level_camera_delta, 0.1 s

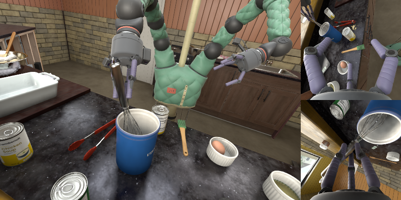R -44 171 320, 6 76 -64, 23 61 75, 25. L 318 154 582, -84 53 -8, -5 7 100, 102. Camera 433, 7 49 87, 99 -13 0

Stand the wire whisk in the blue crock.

R500538502500500500475 L500500500500500500500
